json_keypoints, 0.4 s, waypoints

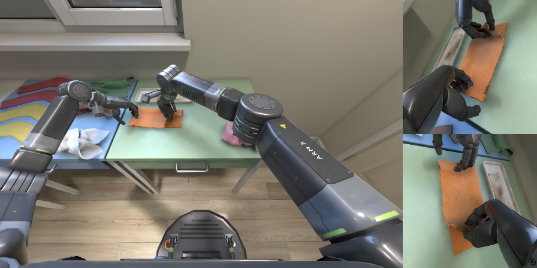R 573 150 795, -19 -19 -96, 68 68 -27, 4, tips 15 38 124, 20 57 125, 4 57 124, -13 54 122, -28 55 109. L 568 339 789, -3 3 -100, -71 71 4, 45, tips 15 -17 125, 21 -77 126, 4 -78 126, -13 -78 122, -27 -80 110. Base. Head 0 48. Camera 130 3 1291, 58 0 -82, 0 -100 0
{"right": {"points": [596.7, 172.4, 910.4, 565.1, 141.6, 798.1, 581.5, 157.9, 791.6], "thumb": [15.4, 38.2, 123.6], "index": [20.3, 57.1, 124.6], "middle": [4.5, 57.3, 124.4], "ring": [-12.9, 53.6, 121.8], "little": [-28.0, 54.9, 109.5]}, "left": {"points": [571.1, 336.0, 908.7, 544.7, 362.3, 790.0, 590.9, 316.0, 787.5], "thumb": [14.8, -16.9, 124.5], "index": [21.1, -77.1, 125.6], "middle": [3.7, -77.5, 125.7], "ring": [-13.0, -78.0, 122.0], "little": [-27.5, -79.7, 109.6]}, "base": [0.0, 0.0, 0.000], "head": [0.001, 0.837]}

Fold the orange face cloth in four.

{"right": {"points": [591.8, 166.8, 906.4, 572.4, 148.5, 789.0, 586.5, 162.5, 786.2], "thumb": [15.7, 47.1, 120.6], "index": [20.9, 52.6, 123.5], "middle": [3.7, 56.1, 124.3], "ring": [-12.9, 53.1, 121.7], "little": [-27.8, 55.5, 109.4]}, "left": {"points": [571.9, 335.4, 908.3, 544.9, 362.1, 789.8, 591.3, 315.6, 787.0], "thumb": [14.9, -16.6, 124.5], "index": [21.1, -77.2, 125.6], "middle": [3.7, -77.6, 125.7], "ring": [-13.0, -78.2, 122.0], "little": [-27.5, -79.9, 109.6]}, "base": [0.1, -0.2, 0.000], "head": [0.003, 0.837]}
